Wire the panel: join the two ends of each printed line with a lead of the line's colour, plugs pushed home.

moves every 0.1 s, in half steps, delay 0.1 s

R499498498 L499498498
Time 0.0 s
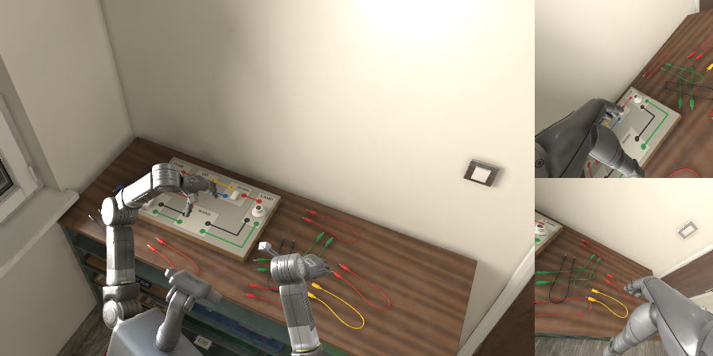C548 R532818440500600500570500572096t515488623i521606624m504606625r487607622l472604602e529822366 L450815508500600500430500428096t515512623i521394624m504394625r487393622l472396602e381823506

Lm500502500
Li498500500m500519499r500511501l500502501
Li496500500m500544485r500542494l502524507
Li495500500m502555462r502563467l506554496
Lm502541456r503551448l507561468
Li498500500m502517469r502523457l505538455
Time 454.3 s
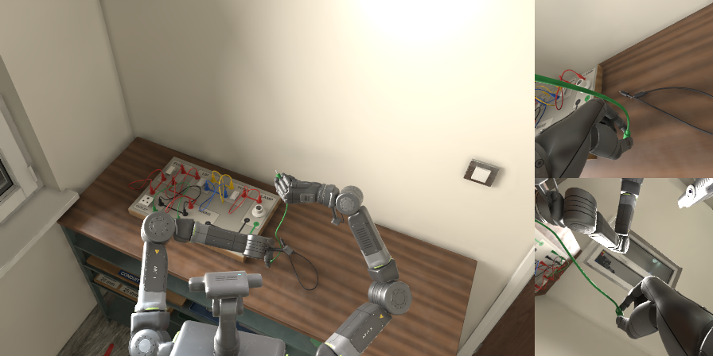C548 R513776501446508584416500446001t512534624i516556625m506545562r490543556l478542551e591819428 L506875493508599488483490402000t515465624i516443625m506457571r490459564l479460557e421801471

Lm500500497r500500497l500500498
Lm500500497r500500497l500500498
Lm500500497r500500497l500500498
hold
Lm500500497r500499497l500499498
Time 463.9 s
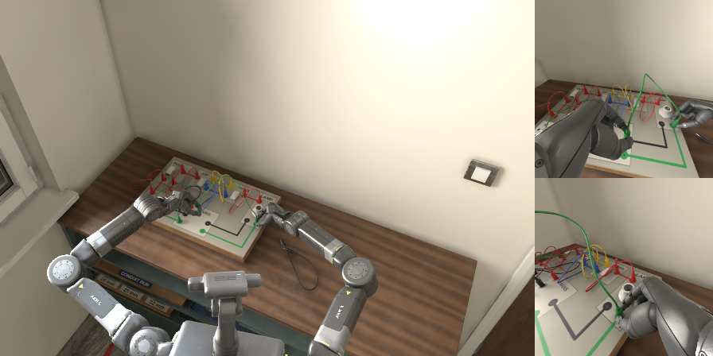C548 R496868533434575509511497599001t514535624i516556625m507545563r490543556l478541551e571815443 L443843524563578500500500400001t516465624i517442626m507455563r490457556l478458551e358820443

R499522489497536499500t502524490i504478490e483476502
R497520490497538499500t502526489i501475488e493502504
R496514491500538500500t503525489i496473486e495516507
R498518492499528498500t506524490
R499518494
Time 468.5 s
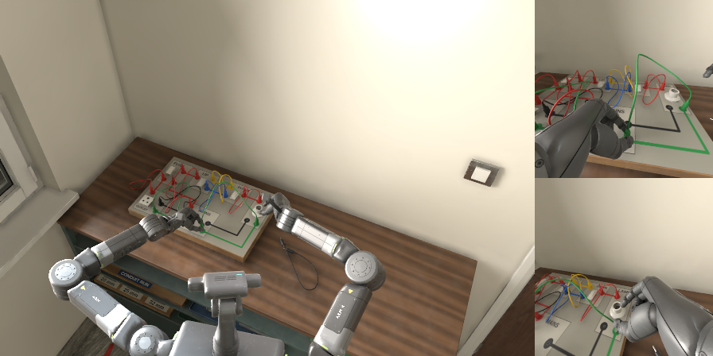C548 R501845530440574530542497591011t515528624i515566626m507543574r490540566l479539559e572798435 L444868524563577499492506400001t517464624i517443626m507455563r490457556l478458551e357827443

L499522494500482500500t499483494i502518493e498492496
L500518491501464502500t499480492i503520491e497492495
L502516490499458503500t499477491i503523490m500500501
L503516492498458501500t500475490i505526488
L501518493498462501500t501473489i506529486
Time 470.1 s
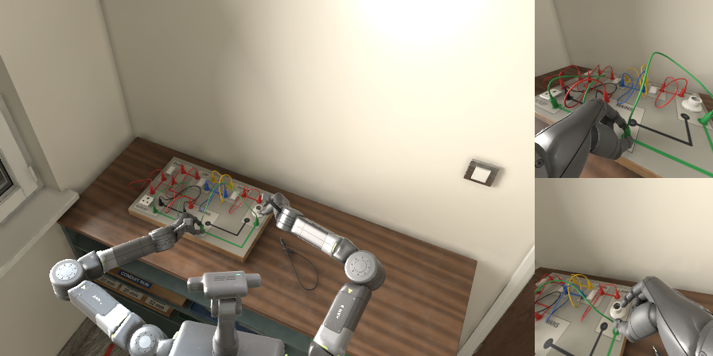C548 R501845530440574530542497591011t515528624i515566626m507543574r490540566l479539559e572798435 L443869524561577521525507403003t516465624i518440626m507455563r490457556l478458551e357827443

Li499498499
Lt500503500i499497499
Lt500503499
Lt500502500
Li499499500m500501505r500502504l500502504
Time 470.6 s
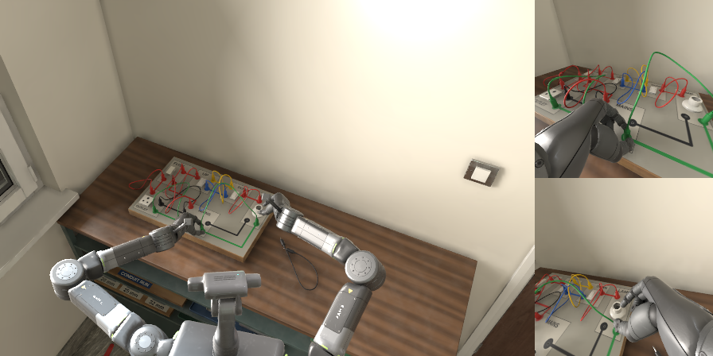C548 R501845530440574530542497591011t515528624i515566626m507543574r490540566l479539559e572798435 L443869524561577521525507403007t516468623i517437625m507455563r490457556l478458551e357827443

L500494496t499504501i498496500m500501506l500501503
L490484494t499510501i498491500m500500506r500502507l501502506
L479468490t499510500i499491500m499499504r500501504l500500503
L466452486m499499503r500500504l500500503
L459440480r500500502l500500502
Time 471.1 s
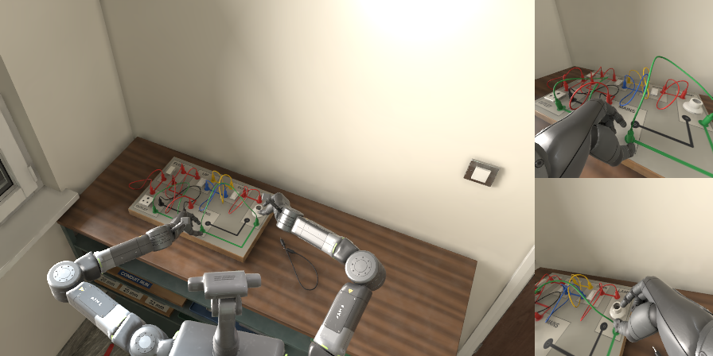C548 R501845530440574530542497591011t515528624i515566626m507543574r490540566l479539559e572798435 L440865522561577521526507404022t515478624i515428626m506455571r490459563l478460557e354827440

L451428478m500500502r500500502
R503496496500498500500 L453424479t500497500i500503500m500501503r500501502l501501502
R512490492497490495500 L483422488499506498500t501493499i501507499m500501502
R519482488496482488500e506496495 L522426500497512499500t500498500i500502500m500501502e513472516
R523482488496472484500 L565440510495518498500t500495500i500506499m500501500e533458548
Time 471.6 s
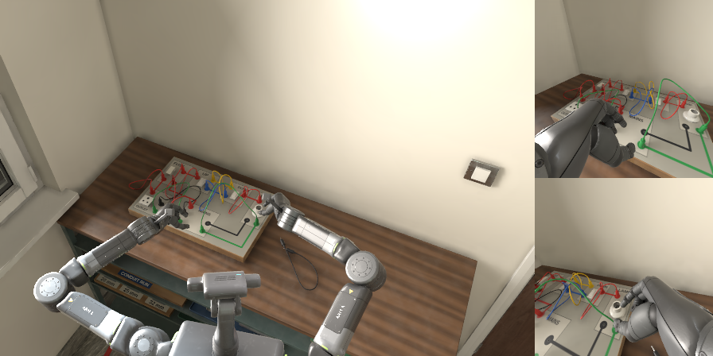C548 R502844529441577525537497593011t515528624i515566626m507543574r490540566l479539559e573798434 L433848519562576519522506403016t515475624i516431625m506456574r490460566l479461559e351825433

R520490490495468480500 L592458514493520499500t501487497i501514496m500500497r500500498l500500498
R518496491495464478500 L599482515493520499500t500501500i499499500m500500501r500500501l500500501
R513498489496464475500 L594500513495518498500r500500501l500500501
R513498489499464476500 L572520509497514499500t499509502m500500502
R512498487501464475500 L552530505497508499500
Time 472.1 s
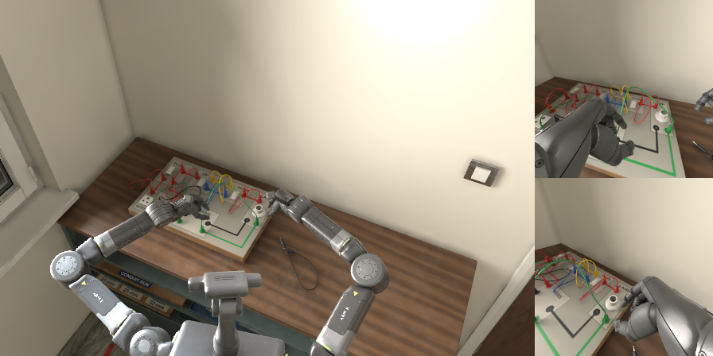C548 R506843526451587507509497600011t515528624i515566626m507543574r490540566l479539559e576801435 L454844522564576505507501400016t515475624i515431625m506457575r490460566l479461560e362817447

R512500487502462477500 L528524502
R512502487504462476500 L513510500500502500500
R513504489504464476500
R513504489506464477500
R512506487508464476500e496508506 L501498497
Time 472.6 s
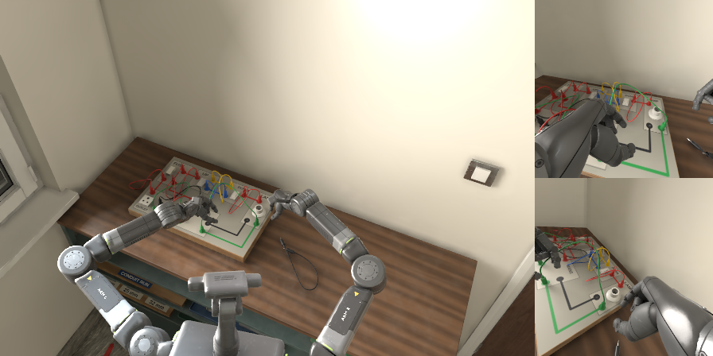C548 R509845524469595497478495598011t515528624i515566626m507543574r490540566l479539559e576806437 L458848523564576504505500400018t515477624i515430625m506457574r490460566l479461560e364818450

R512506487509464478500e497504504
R512508487511464477500
R510508488512464479500
R510510488512464480500
R510510488513464482500
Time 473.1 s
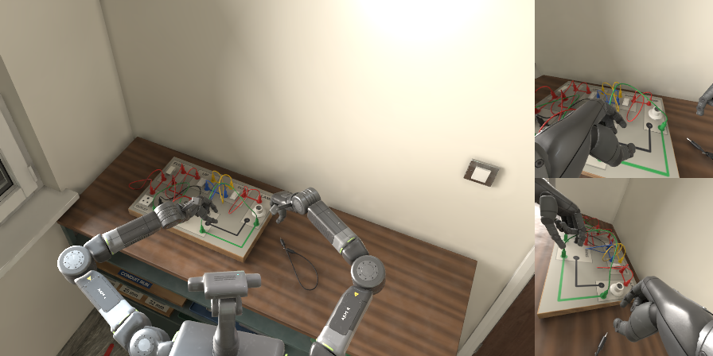C548 R512847521487599499450494586011t515528624i515566626m507543574r490540566l479539559e576807437 L458848523564576504505500400018t515477624i515430625m506457574r490460566l479461560e364818450

R511510486515464481500
R511512486517464480500
R509510487518464482500
R508514489517464485500
R508514489518464487500
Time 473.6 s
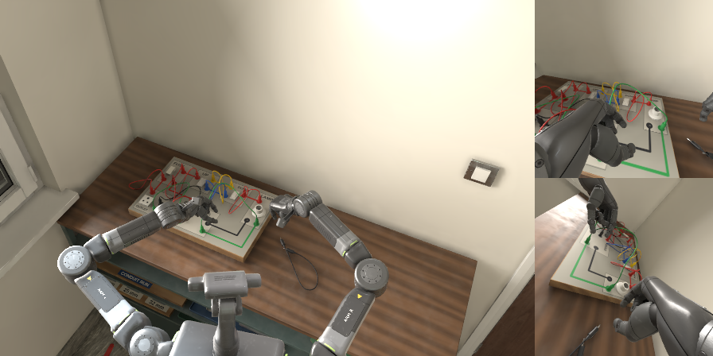C548 R515850519501599511426493567011t515528624i515566626m507543574r490540566l479539559e579811437 L458848523564576504505500400018t515477624i515430625m506457574r490460566l479461560e364818450

R510514488521464487500e517516494
R509514487521464489500
R509516487521466489500
R507516487522466491500
R508516489523464493500
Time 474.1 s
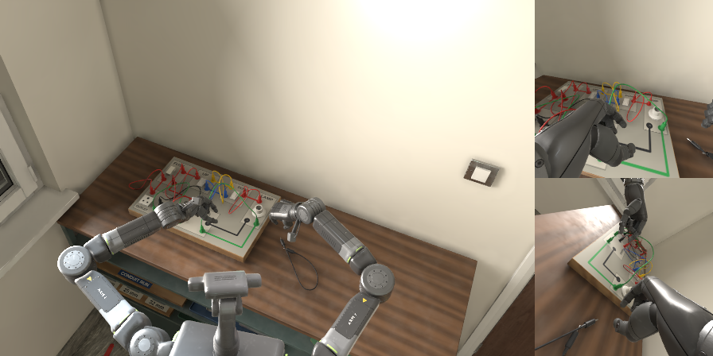C548 R517854518505596529409492542011t515528624i515566626m507543574r490540566l479539559e584816434 L458848523564576504505500400018t515477624i515430625m506457574r490460566l479461560e364818450

R509518491524464495500
R509518491524464495500
R508518489525464496500
R508518489523464497500e519536488
R509518491524464499500
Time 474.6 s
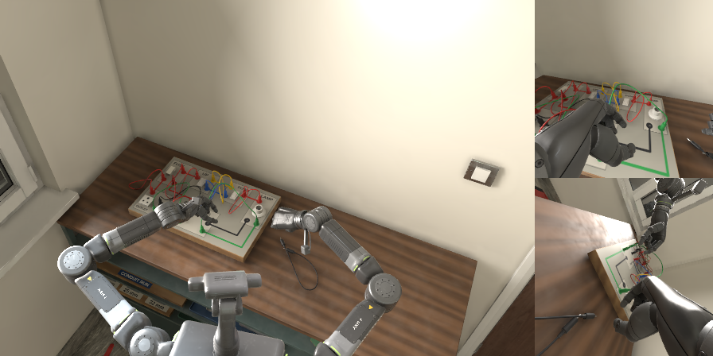C548 R518859517497588548401491511011t515528624i515566626m507543574r490540566l479539559e589825432 L458848523564576504505500400018t515477624i515430625m506457574r490460566l479461560e364818450

R508518494525464501500
R507520492524464504500 L501498497
R508520494524464504500
R508520494523466506500
R506520495523464506500
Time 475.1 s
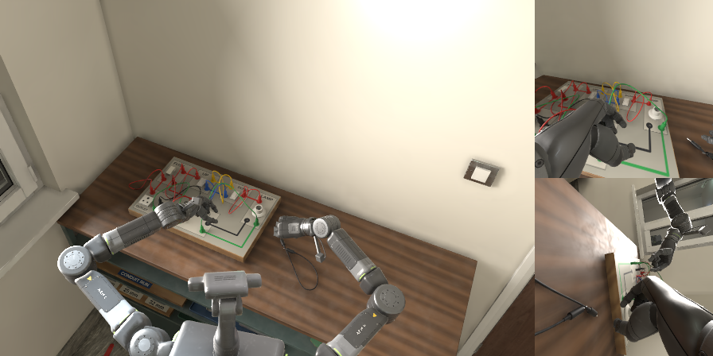C548 R519863516480576561402490481011t515528624i515566626m507543574r490540566l479539559e592837429 L458848523564576504505500400018t515477624i515430625m506457574r490460566l479461560e364818450

R506522495524464508500
R507522496522466509500
R507532496518474509500e493542499
R505538497512482505500e493532499
R501530497506490504500
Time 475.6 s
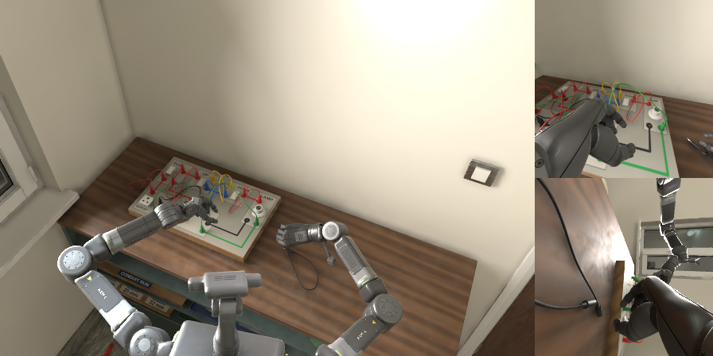C548 R520870516460565565411489457011t515528624i515566626m507543574r490540566l479539559e591847428 L458848523564576504505500400018t515477624i515430625m506457574r490460566l479461560e364818450

hold
hold
hold
R501514497501502497500
R499532498
R499540498
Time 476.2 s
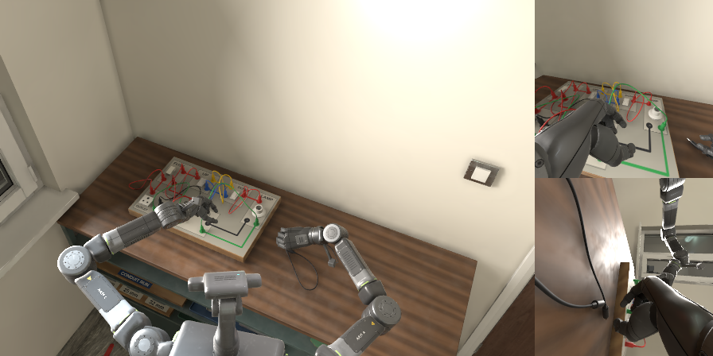C548 R520873516460564565411490455011t515528624i515566626m507543574r490540566l479539559e591850428 L458848523564576504505500400018t515477624i515430625m506457574r490460566l479461560e364818450

R500530500
R502522499
R501516497
hold
hold
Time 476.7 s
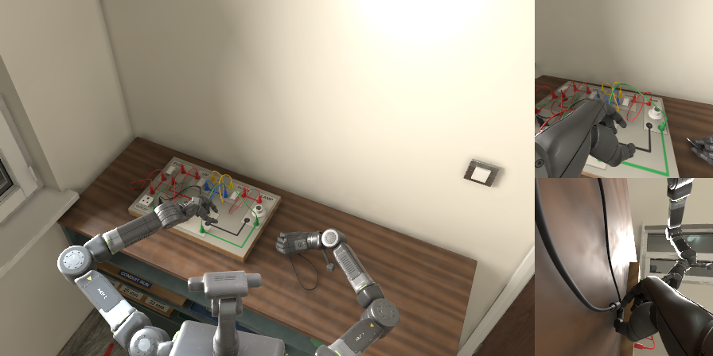C548 R520879516460563566411490456011t513528624i515566626m507543574r490540566l479539559e590853427 L458848523564576504505500400018t515477624i515430625m506457574r490460566l479461560e364818450

R500504500t503499500
R500504500497500499500t504499501
Rt505499501
R499504498
Rt506498501
R499504498t506498500
R499502498t507498500
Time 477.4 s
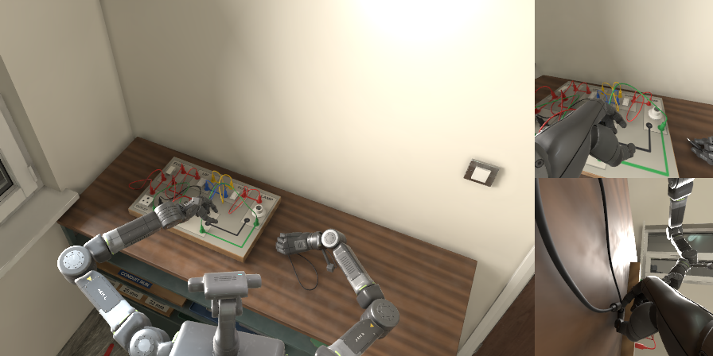C548 R520879516460564566411490456011t513528624i515566626m507543574r490540566l479539559e590853428 L458848523564576504505500400018t515477624i515430625m506457574r490460566l479461560e364818450

Rt503505500i500494500
R501502497t502504501
Rt502505500i500494499
Rt503506500i501494500
Rt503507500i501495500
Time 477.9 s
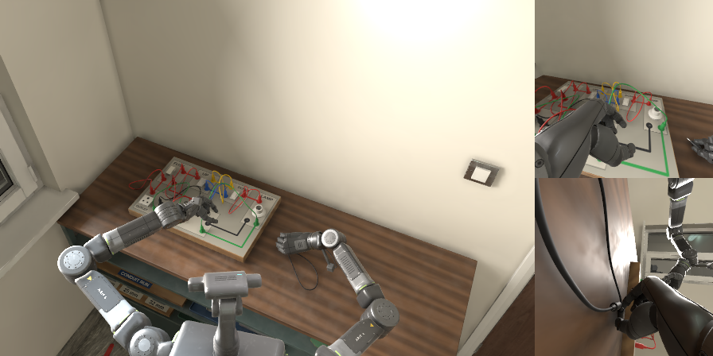C548 R520879516460564566411490456004t512532625i516559626m507543574r490540566l479539559e590853428 L458848523564577504505500400018t515477624i515430625m506457574r490460566l479461560e364818450

Ri501495500
Rt503507498i501493498
Rt504517494i503483493m500500497r500500497l500501498
Rt506527488i505474487l501500497
Rt506529487i505474486m500500497r500500497l501501497
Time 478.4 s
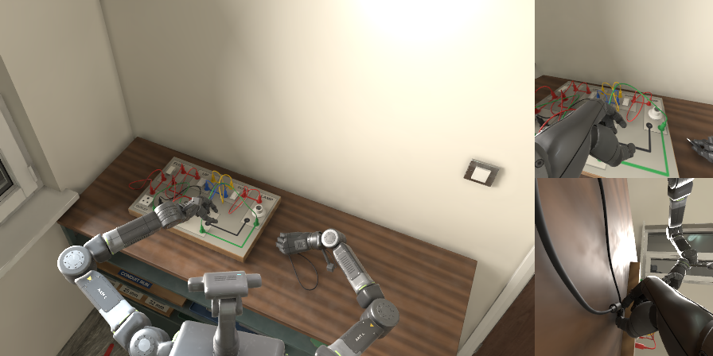C548 R519879516460564566411490456000t513534624i517556626m507543572r490540564l479539558e590853428 L458848523564576504505500400018t515477624i515430625m506457574r490460566l479461560e364818450

R501490497t505529487i505472486m500500497r500500497l501501497
R501468497t506529488m500500497r500500497e504480503
R500440496505500502500t506526490i505476489m500500497r500500497l500500498e509470500
R500416491511500504500t506518494i503484493m500500497r500501497l500500498
R498402483516498505500t505514496i502487496m500500497l500500498
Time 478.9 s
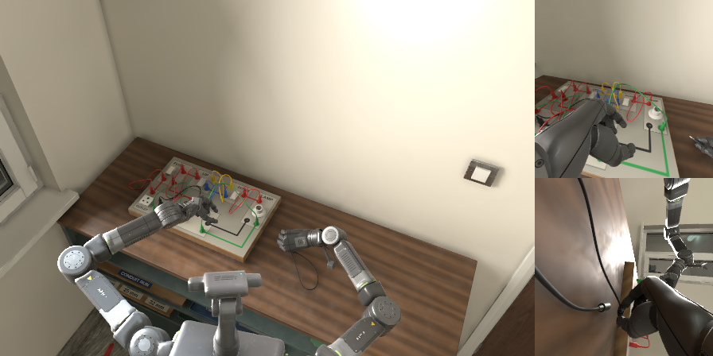C548 R519871515460562567411490455000t512534624i516556625m507544568r490540560l479540554e592849427 L458848523564576504505500400018t515477624i515430625m506457574r490460566l479461560e364818450

R498392479519498506500m500500497r500501497l500501498
R498392474521498507500m500500497l500501498e521472483
R499390471522498509500i502487495m500501498r500501498e521470483
R499390467522496509500e520470481
R498392465521496507500e518474482
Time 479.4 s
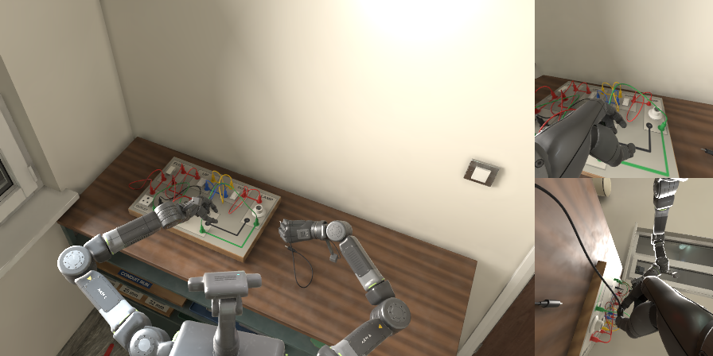C548 R519845510455548576412493452002t513533625i516556626m507544564r490542556l478541551e597842423 L458848523564576504505500400018t515477624i515430625m506457574r490460566l479461560e364818450

R495392464521496507500e513474487
R496394462520498508500e513476487
R496392462521496510500t504516495m500501499r499501499l500501500e512476485
R496396462522496509500
R496394462522496509500 L510500484
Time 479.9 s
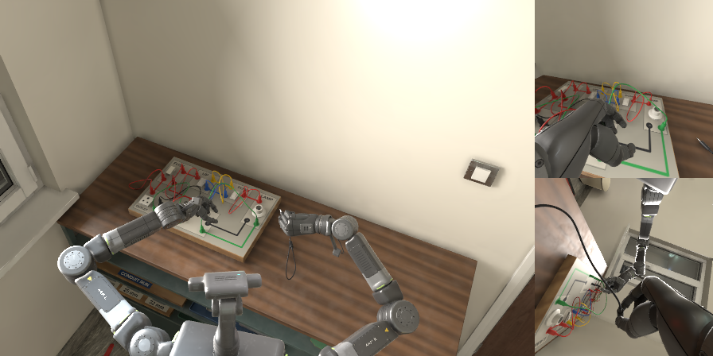C548 R518819502451531581414496449002t513533625i516556626m507545563r490543556l478542551e600836419 L458848523564576504505500400018t515477624i515430625m506457574r490460566l479461560e364818450

R495394464522496509500 L528504461
R496392466521496510500e500472500 L547510434e506490504
R497392468521496510500e498468501 L562512418
R499392471518498509500 L571518409
R499394476514498506500 L575522409
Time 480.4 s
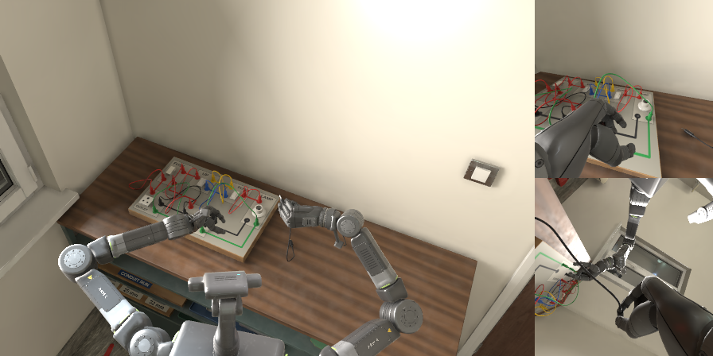C548 R517794494447513584415499447002t513533625i516556626m507546563r489543556l478542551e600829419 L468850508564576504506501400018t515477624i515430625m506457574r490460566l479461560e365816451

R496404484509498504500 L577530412
R499412489e484454513 L578532418
R498426492 L577534426
R499436494 L573538436e571494552
L568542452
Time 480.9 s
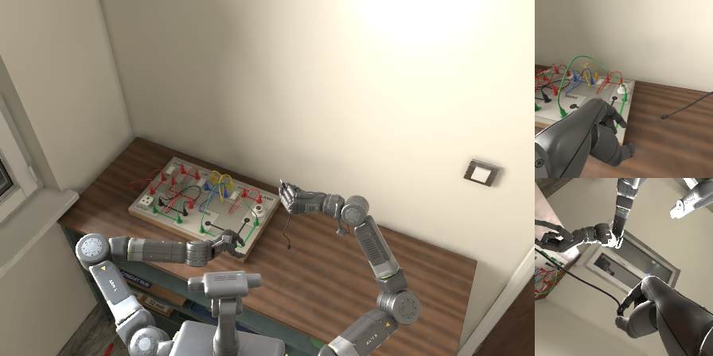C548 R516774492446509584416500446002t513533625i516556626m507546563r489543556l478542551e596819422 L486858490564577504506501400018t515477624i515430625m506457574r490460566l479461560e378815462

R498500496502500499500 L561542470
R501524497 L544532485
L521516494
hold
hold
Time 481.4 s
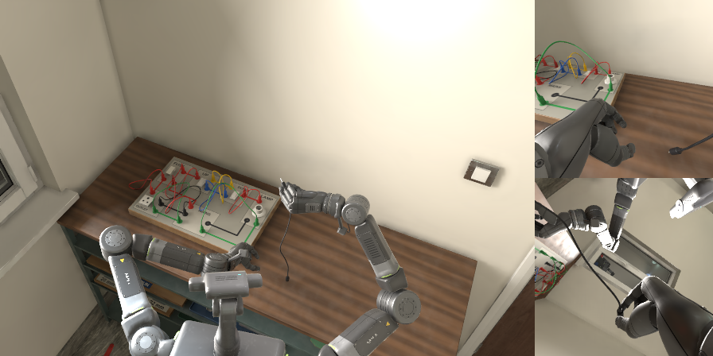C548 R516776492446509584416500446002t513533625i516556626m507546563r489543556l478542551e597820422 L495865486564577504505500400018t515477624i515430625m506457574r490460566l479461560e388817468

hold
hold
hold
R497500499
L497500499
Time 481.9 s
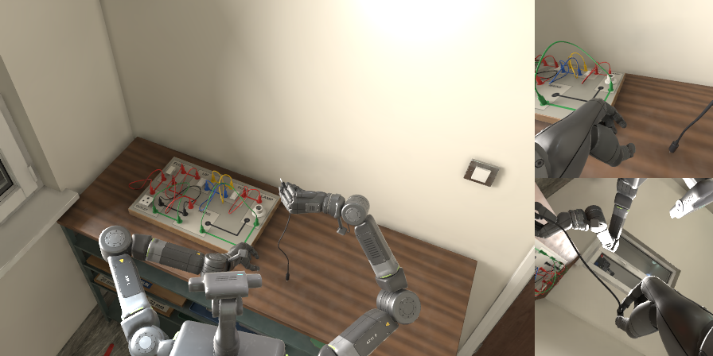C548 R516776492446509584416500446002t513533625i516556626m507546563r489543556l478542551e597820422 L495865486564577504505500400018t515477624i515430625m506457574r490460566l479461560e388817468

hold
R497498499
hold
hold
hold
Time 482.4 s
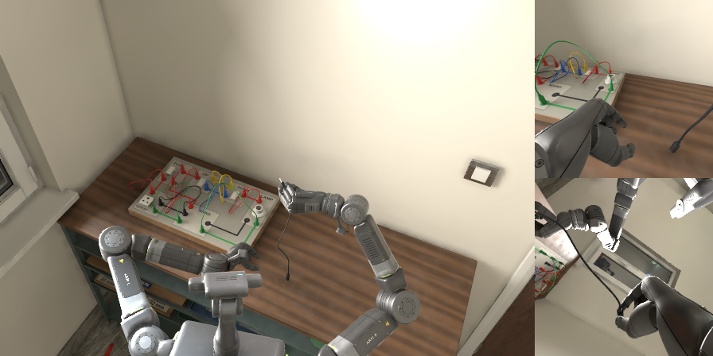C548 R516776492446509584416500446002t513533625i516556626m507546563r489543556l478542551e596820422 L495865486564577504505500400018t515477624i515430625m506457574r490460566l479461560e388818468

hold
hold
hold
hold
L521510483498500501500t500503500i500497500
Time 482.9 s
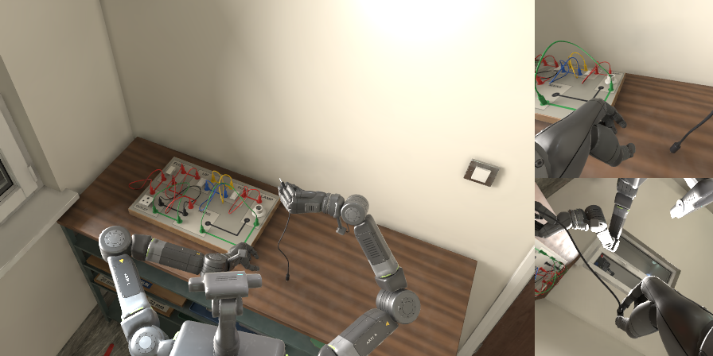C548 R516776492446509584416500446002t513533625i516556626m507546563r489543556l478542551e596820422 L495865486564577504505500400018t515477624i515430625m506457574r490460566l479461560e388818468

L546524468499500503500e562502529
L571534460498500505500i500497500e598506540
L579532465e607506536
R501498497 L576524473499500503500
L569516481
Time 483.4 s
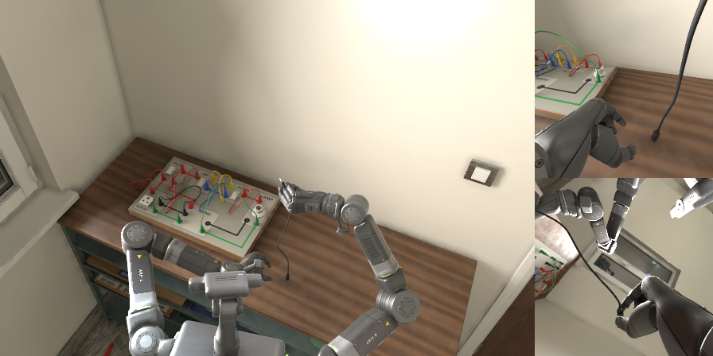C548 R516776492446509584416500446002t513533625i516556626m507546563r489543556l478542551e596820422 L509872479562578503505499400023t515479624i515427625m506457574r490460566l479461560e408819475

L555506490501500502500
L545502495
L526500498
hold
hold
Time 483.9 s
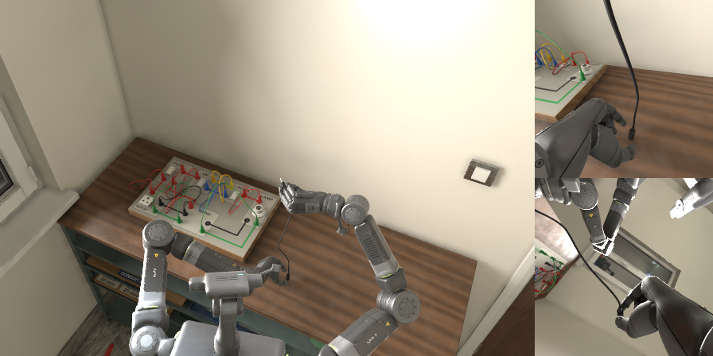C548 R516776492446509584416500446002t513533625i516556626m507546563r489543556l478542551e597820422 L519874478561579503505500400023t515479624i515427625m506457574r490460566l479461560e419821477

hold
hold
hold
L497496499
hold
L496496497
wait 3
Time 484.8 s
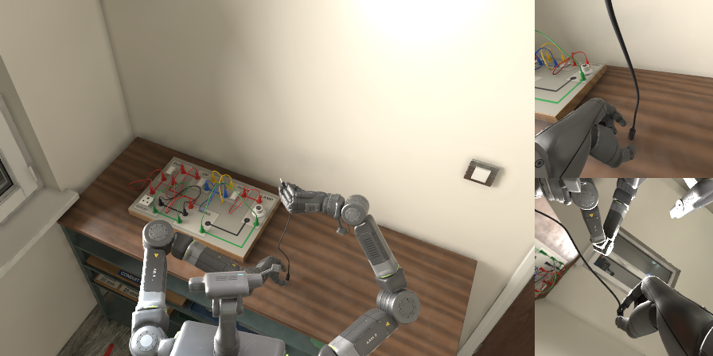C548 R516776492446509584416500446002t513533625i516556626m507546563r489543556l478542551e597820422 L519873477561579503505500400023t515479624i515427625m506457574r490460566l479461560e418820477

L504500500498500501500t500496500i500504500e506492499
L510500502497500504500t501492499i501507499m500500499r500500499l500500499
L514500502498500505500t500497500i500501500m500499500r499500500l501500500
L513500500498500505500t500496499i500504499
Lt501488497i501512497m500500498r500499498l500500498
L502498499t500499500i500501500m500501500r501500500l500501500
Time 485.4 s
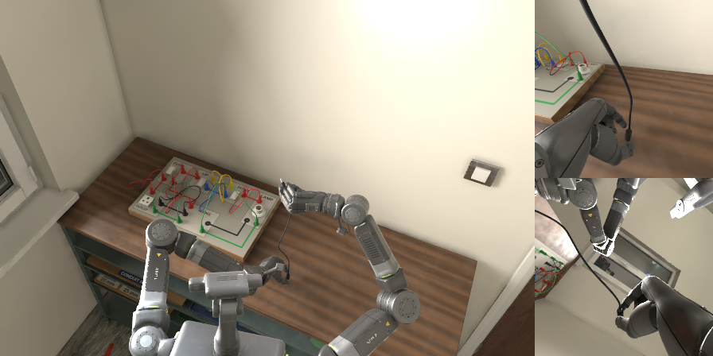C548 R516776492446509584416500446002t513533625i516556626m507546563r489543556l478542551e597820422 L521874478559581502506498400014t515473624i515432625m506456574r490460566l479461560e422819476

Lt501493499i501506499m500500499r500500498l500500499
Lt499504502i499496502m500500502r500500501l500500501
Lt500500501i499500501
Lt499499501i499500501
Lt500496500i500503500
Lt500496500i500504500
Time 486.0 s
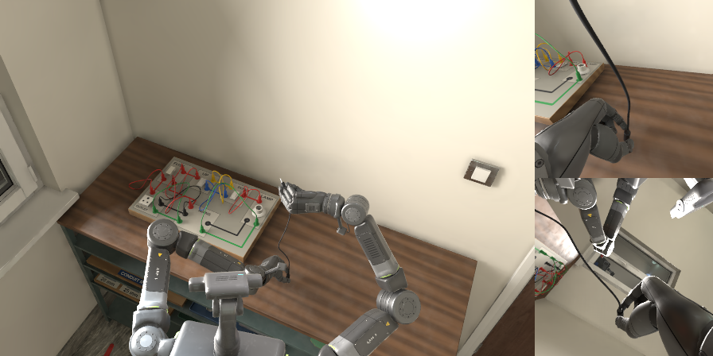C548 R516776492446509584416500446002t513533625i516556626m507546563r489543556l478542551e597820422 L522874478559581502505498400007t515468624i515436625m506457574r490460566l478461559e422819476

Lt500496500i500504500
Lt500497500i500504500
Lt500498500i500502500
Lt501491497i502509497m500500499r500500499l501500499
Lt502481492i504519492m500500497r500500497l501500497
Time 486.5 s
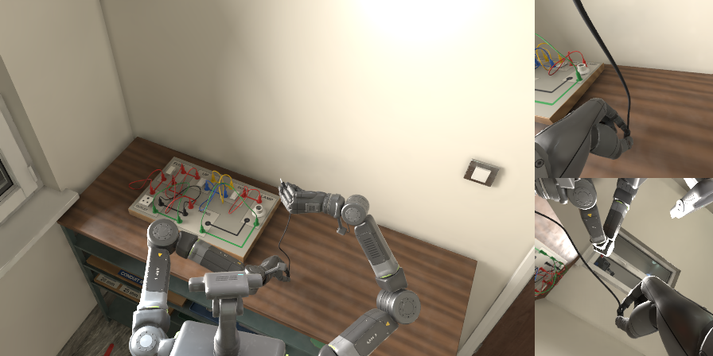C548 R516776492446509584416500446002t513533625i516556626m507546563r489543556l478542551e597820422 L522874478559581502505498400002t515465625i515440626m506457574r490460566l478461559e422819476

Lt503473488i505526488
Lm500500497r500500497l501500497
Lm500500497r500500497l501500498
Lm500500497l500500498
Lm500500497r500500497l500500498
